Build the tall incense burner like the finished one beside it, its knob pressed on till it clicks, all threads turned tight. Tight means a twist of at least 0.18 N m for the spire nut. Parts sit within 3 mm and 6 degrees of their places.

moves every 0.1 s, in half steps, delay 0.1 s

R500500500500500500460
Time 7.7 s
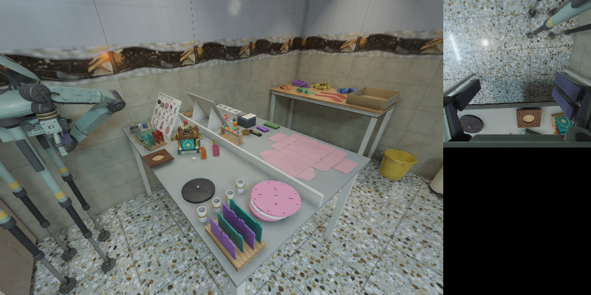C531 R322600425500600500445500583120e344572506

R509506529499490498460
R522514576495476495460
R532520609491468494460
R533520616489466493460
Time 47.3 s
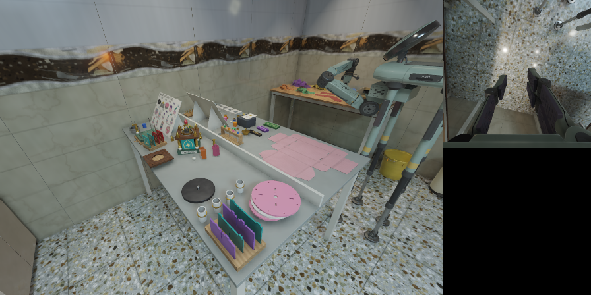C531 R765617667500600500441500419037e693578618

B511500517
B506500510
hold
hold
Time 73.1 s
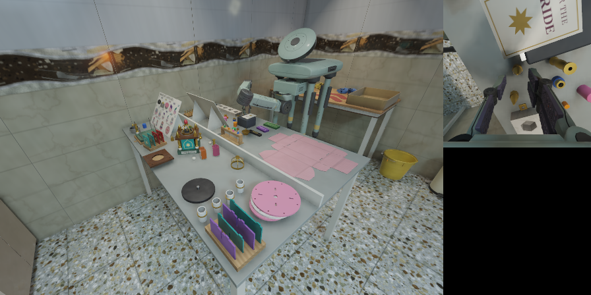C531 R550649649500600500404500471040e534590560

R500552498e495518497
R500536498e497510497
R500520500502500500474e499508498
R500510500e500504500
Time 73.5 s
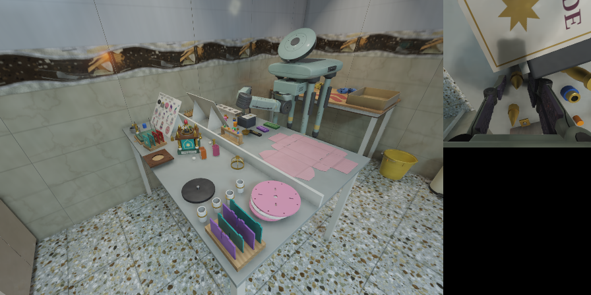C531 R550660649500600500404500472040e533595560

R500504500
hold
hold
hold
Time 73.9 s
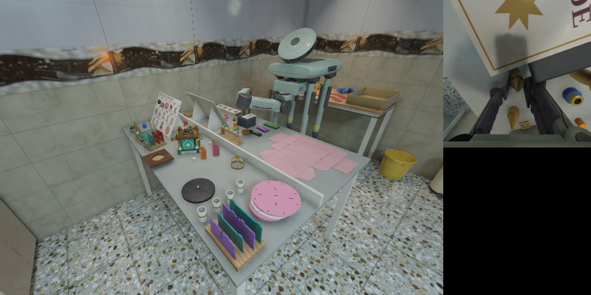C531 R550662649500600500404500472024e533595560

hold
hold
R500450500
R498400500
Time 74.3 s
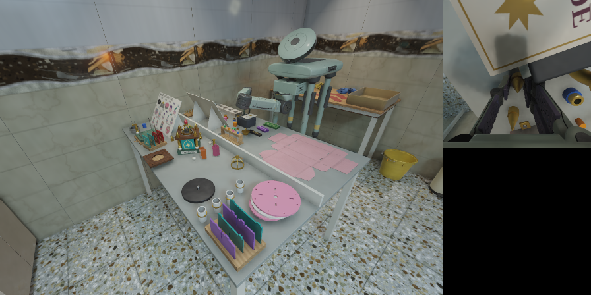C531 R550662649500600500404500472023e533595560

R496386491500496500500
R489398477500490502500
R475418450503480505500
R463440427505470505500
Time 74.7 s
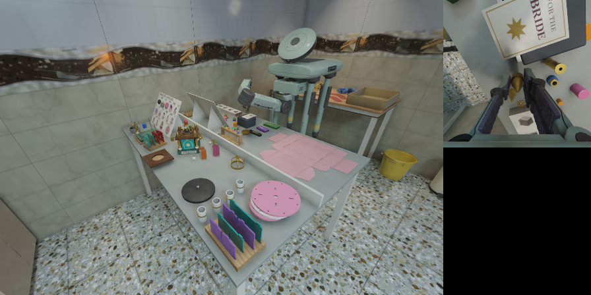C531 R549640646499600501405499468023e537587557

R453456410507462506500
R447464400508458508500e583512401
R446468396510456509500
R448466396510456509500
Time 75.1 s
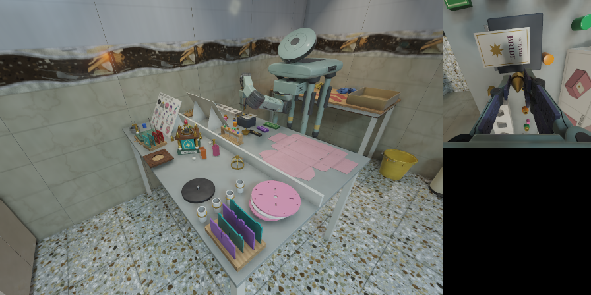C531 R539629628493600506417498445023e552589537

R446466396511456507500
R446468396511458505500
R448468396511458505500
R448472394511456505500
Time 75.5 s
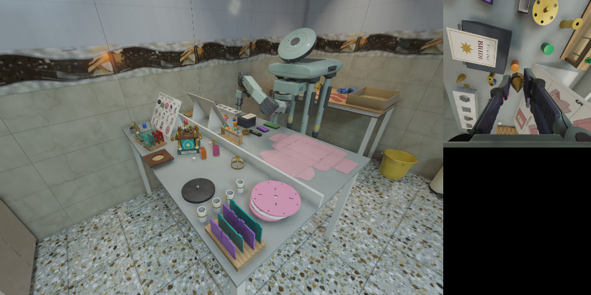C531 R527622606486598512438500421023e569595521

R452484395508460500500e559516472
R455498392505462495500e553512476
R461512391502464492500e556492483
R466522390500466492500e554480489
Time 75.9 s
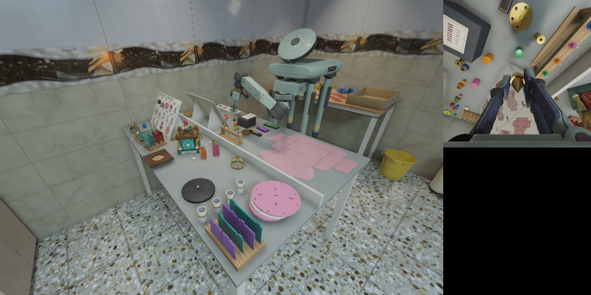C531 R517619582482597514465507406023e582599514

R467528386497468489500e539490491
R468528389497468489500e517500496
R466530388497466489500
R466528390496468491500
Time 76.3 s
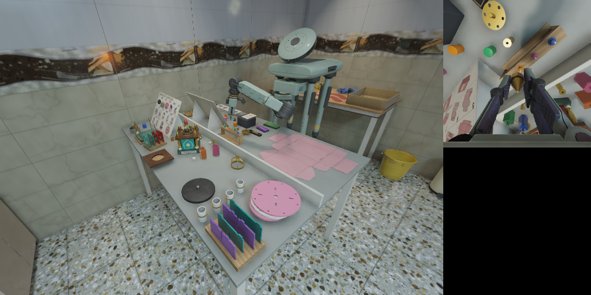C531 R510624561487599510487509401023e591598512

R466528388494468490500
R468528391494468490500
R466530388494466490500
R467532395492468490500
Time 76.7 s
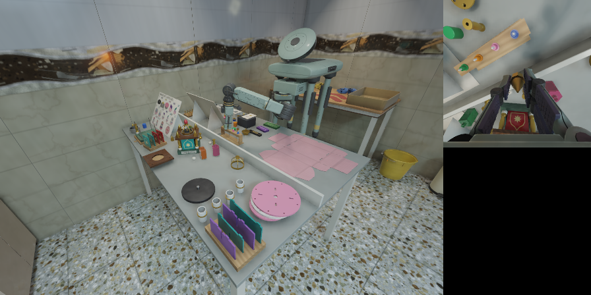C531 R502631534494600505516506401023e590599512

R471546412492474492500
R478564431493480496500
R487584462496488499500
R493598486
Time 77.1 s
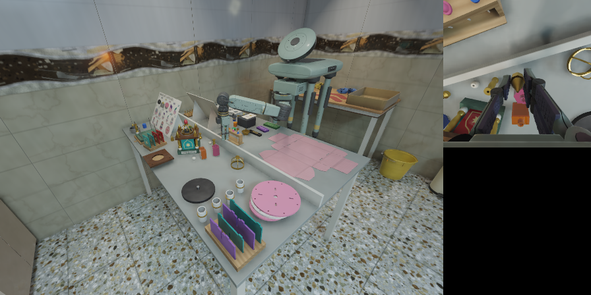C531 R497641514499600501535501406023e585601513

R496588499
R498568501
R500542502
R500522502
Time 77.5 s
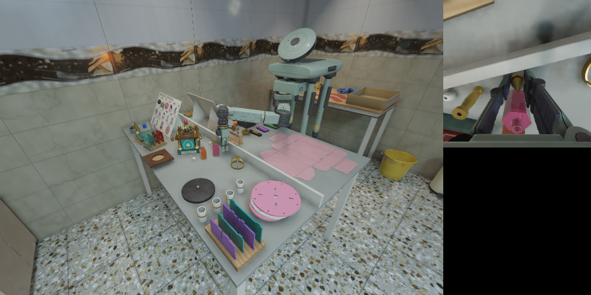C531 R496659512500600500537500407023e586610511

hold
hold
hold
R500500500500500500515
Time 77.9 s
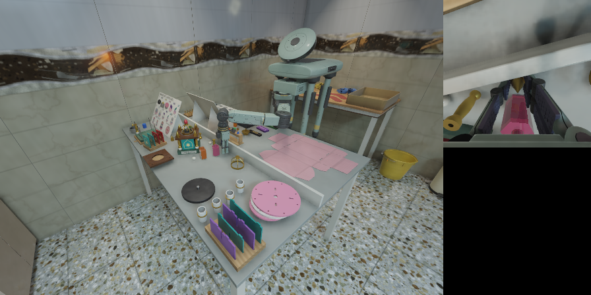C531 R496662512499600500537500407023e586611511

hold
hold
hold
hold
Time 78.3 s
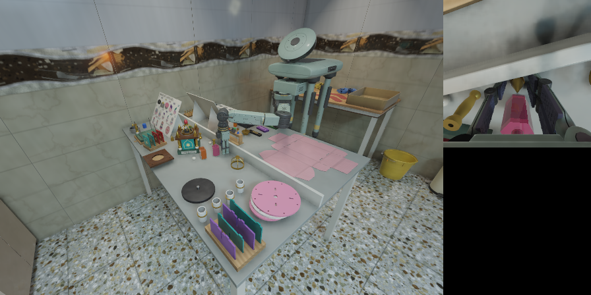C531 R496662512499600500537500407039e586611511

hold
R500472500
R500424500
R500386502
R500376502
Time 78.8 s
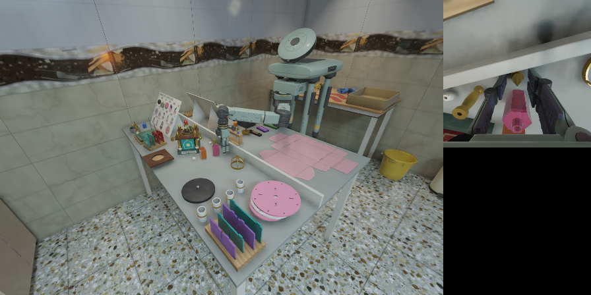C531 R496655512499600500537500407039e586608512

R500388506
R506402518500496498500
R513430545500492498500
R523462574500488500500
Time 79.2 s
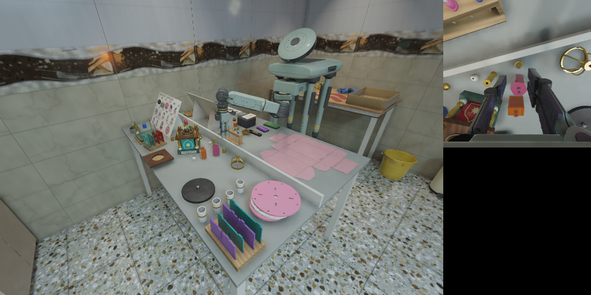C531 R496630514500600500538500408039e583595515

R530488594500484500500
R535502608500482500500
R537508616500482498500
R536510618502480499500
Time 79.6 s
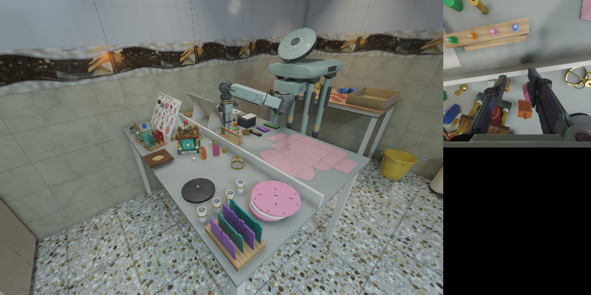C531 R502625533499600499548500412039e587591515

R535512616502480499500
R538512619502480499500
R538510619502480500500
R538510619502480500500
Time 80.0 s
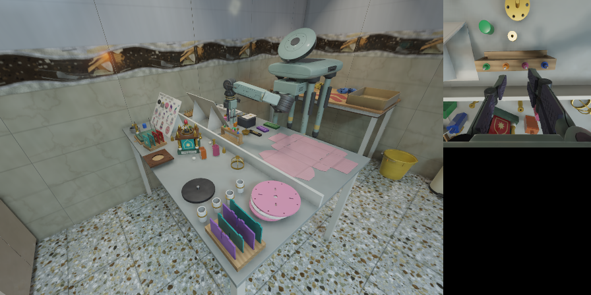C531 R510627558500600499560500420039e587588516

R536510618502482499500
R536510618502482499500
R536510618502480499500e447492524
R535510614502480499500e437500528
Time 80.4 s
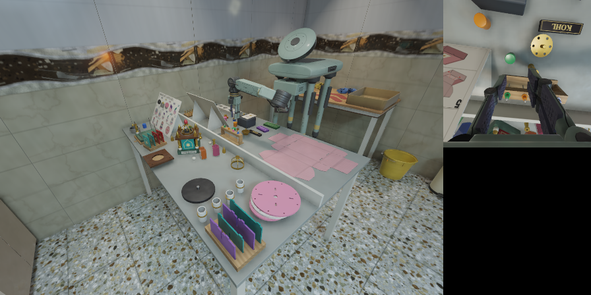C531 R519629583499600499571500430039e582582521

R536512618502482499500e425506535
R536510620502482500500e415510543
R537508616502482500500e413508552
R537510616502480499500e410510564
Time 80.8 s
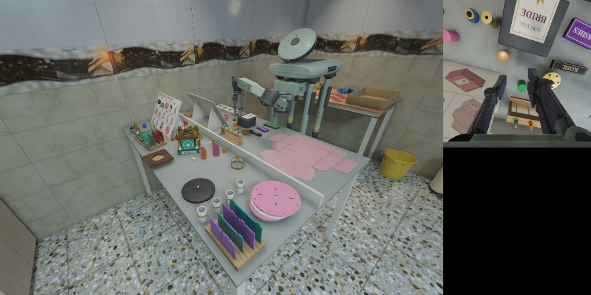C531 R526631608500600499580500440039e566582529

R535510614502480499500e411510575
R536510618502482500500e410512587
R536508618502482500500e420502597
R537508616502480500500e428504606
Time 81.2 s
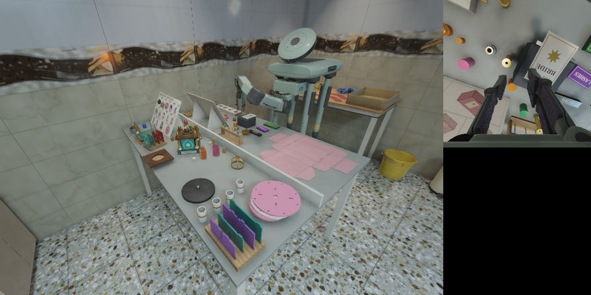C531 R534633630500600499587500451039e547583545

R535510616502480500500e437502610
R533514614502482499500e442514615
R529526598502484499500e456514600
R523544574502488500500e471512573
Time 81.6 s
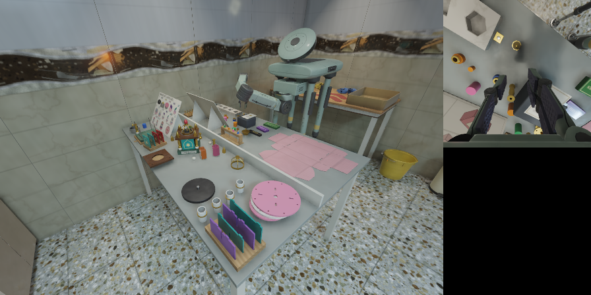C531 R543635658500600499594500465039e533584569

R513552545502492500500
R505550520
R499534504
R498516500
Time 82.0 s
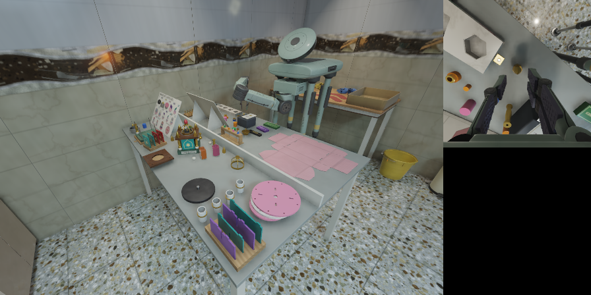C531 R546645669500600499596500472038e529587581

hold
hold
hold
R500528498
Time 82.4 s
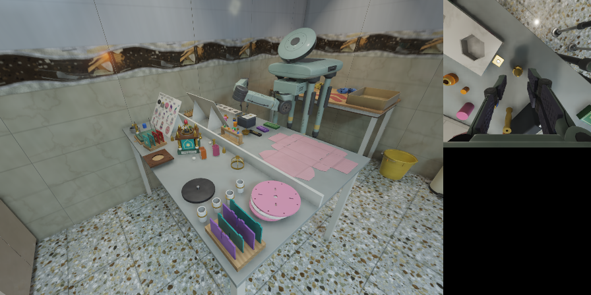C531 R546647669500600500596500471039e528588580

R501556494500498500500
R501564496
R500552498
R502536500
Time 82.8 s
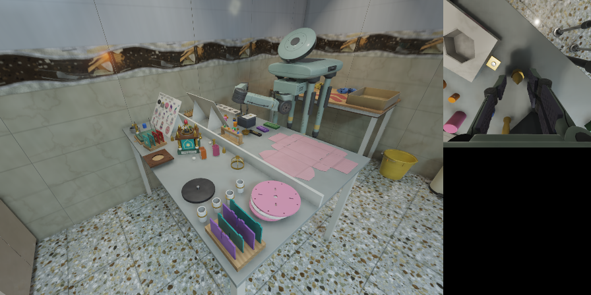C531 R546658668500600500596500472039e527591580

R500520500500500500475
R500510500
R500504500
hold
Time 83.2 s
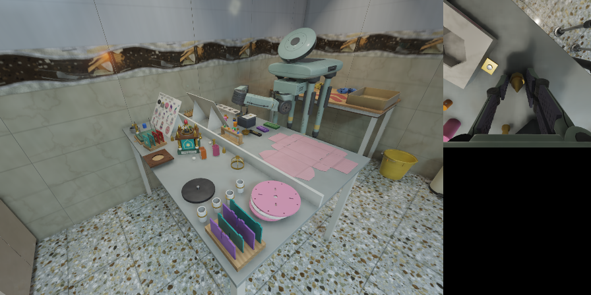C531 R546662668500600500596500472028e526594580

hold
R500450500
R499400498
R495388486
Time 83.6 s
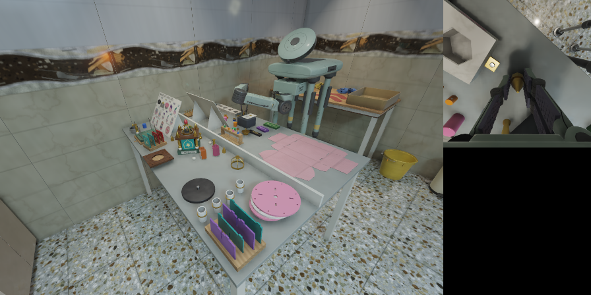C531 R546658668500600500596500472024e527592580

R489400470
R479426443500498500500
R472444417500496500500
R464456398500496500500
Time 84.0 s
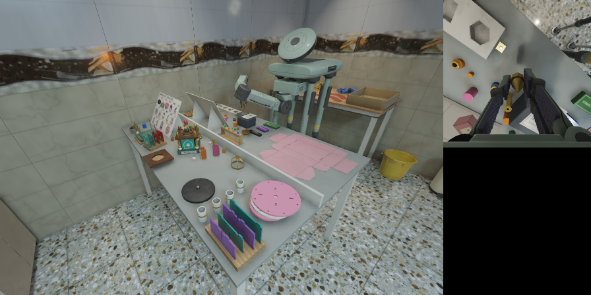C531 R544637662500600500596500473023e532584572

R463464394498496500500
R461466391e544524408
R462464389498496500500
R461466391e559508420
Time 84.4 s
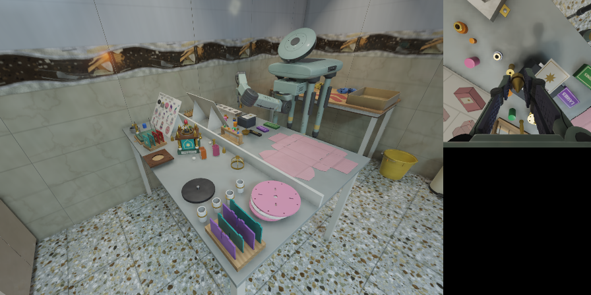C531 R535627637500600501597500476023e541587551

R460464389498496500500e575488422
R460466389e573492432
R461472391500496502500e579486441
R461484391e575492447
